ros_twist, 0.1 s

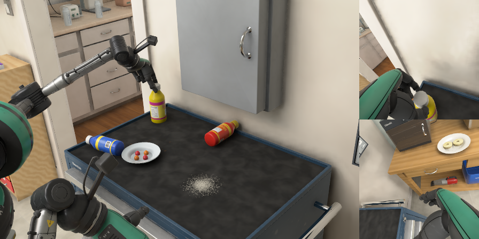R 471 -72 131, 46 68 -57, 56 -72 -41, 96, tips 15 -12 123, 21 106 124, 4 106 125, -13 107 122, -28 104 102. L 413 652 134, 37 0 -93, 0 -100 0, 18, tips 15 -24 125, 15 -69 126, 6 -44 74, -10 -40 66, -21 -39 60. Camera 548 -636 663, -4 89 -46, 100 1 -7

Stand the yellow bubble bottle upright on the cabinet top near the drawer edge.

right_twist: {linear: {x: 0.000, y: 0.000, z: 0.000}, angular: {x: 0.00, y: 0.00, z: 0.00}}
right_gripper: {position: 0.096}
right_thumb: {thumb_x: 0.000, thumb_y: 0.000, thumb_z: 0.000}
right_index: {index_x: 0.000, index_y: 0.000, index_z: 0.000}
right_middle: {middle_x: 0.000, middle_y: 0.000, middle_z: 0.000}
right_ring: {ring_x: 0.000, ring_y: 0.000, ring_z: 0.000}
right_little: {little_x: 0.000, little_y: 0.000, little_z: 0.000}
left_twist: {linear: {x: 0.000, y: 0.000, z: 0.000}, angular: {x: 0.00, y: 0.00, z: 0.00}}
left_gripper: {position: 0.001}
left_thumb: {thumb_x: 0.005, thumb_y: -0.074, thumb_z: -0.021}
left_index: {index_x: 0.011, index_y: 0.068, index_z: -0.026}
left_middle: {middle_x: 0.000, middle_y: 0.000, middle_z: -0.010}
left_ring: {ring_x: 0.000, ring_y: 0.000, ring_z: -0.010}
left_little: {little_x: 0.000, little_y: 0.000, little_z: -0.010}
